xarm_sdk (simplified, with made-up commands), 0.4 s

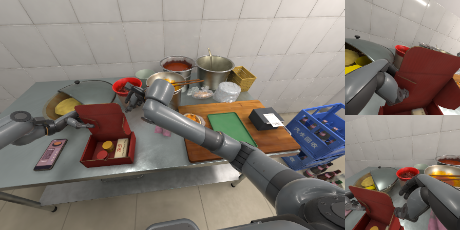R 567 119 253, 2 68 -74, 100 -2 1, 32, tips 17 22 124, 26 71 125, 6 71 124, -13 40 66. L 579 310 157, 2 -81 -58, -100 -2 -1, 3, tips 16 -30 123, 24 -49 123, 6 -49 124, -13 -42 57. Base. Head -8 46. Camera 130 -12 625, 69 -10 -72, -14 -99 0
right.set_servo_cartesian([567.5, 119.3, 253.5, 179.1, -42.6, 89.3])
right.set_gripper_position(287)
right.move_thumb(17.0, 22.4, 123.6)
right.move_index(25.7, 71.2, 124.6)
right.move_middle(5.6, 71.3, 124.4)
right.move_ring(-13.1, 40.3, 66.2)
left.set_servo_cartesian([579.2, 310.1, 157.5, -179.0, -54.3, -89.7])
left.set_gripper_position(23)
left.move_thumb(15.6, -30.1, 122.7)
left.move_index(23.7, -49.0, 123.5)
left.move_middle(5.6, -49.2, 123.8)
left.move_ring(-13.5, -42.2, 57.0)
base.move(0.0, 0.0, 0.0)
head.move(-7.9, 46.0)

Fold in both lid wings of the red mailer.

right.set_servo_cartesian([570.3, 180.5, 297.1, 179.6, -26.6, 89.1])
right.set_gripper_position(283)
right.move_thumb(17.0, 22.8, 123.5)
right.move_index(25.3, 71.2, 124.6)
right.move_middle(5.6, 71.4, 124.3)
right.move_ring(-13.3, 40.2, 65.8)
left.set_servo_cartesian([579.1, 310.4, 157.5, -179.1, -54.3, -89.5])
left.set_gripper_position(0)
left.move_thumb(19.8, -54.8, 114.2)
left.move_index(22.8, -37.8, 118.1)
left.move_middle(5.6, -36.5, 116.8)
left.move_ring(-13.4, -42.2, 57.0)
